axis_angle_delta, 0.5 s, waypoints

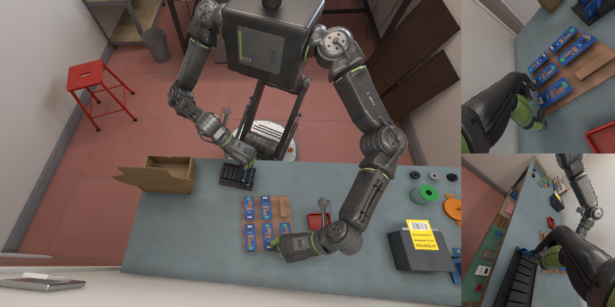R 399 103 77, 16 15 -98, -17 98 12, 0, tips 15 41 124, 17 52 125, 6 45 63, -10 43 56, -22 42 51. L 583 345 25, 11 3 -99, -49 87 -2, 29, tips 16 -16 107, 16 -77 108, 6 -43 74, -10 -40 66, -21 -39 60. Base. Camera 691 263 813, -37 -28 -88, -48 87 -8

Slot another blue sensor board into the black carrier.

right position: 0.0 0.0 -2.2; rotation: -0.90 -0.44 0.06 0.3; thumb: 0.2 0.9 -0.3; index: 0.1 -0.9 -0.3; middle: 0.0 0.0 0.1; ring: 0.0 0.0 0.0; little: 0.0 0.0 0.0
left position: 0.0 0.0 -1.5; rotation: 0.50 -0.87 0.02 0.1; gripper: 2.9; thumb: 0.1 -0.1 0.0; index: 0.0 0.0 0.0; middle: 0.0 0.0 0.0; ring: 0.0 0.0 0.0; little: 0.0 0.0 0.0
base: 0.0 0.0 0.0
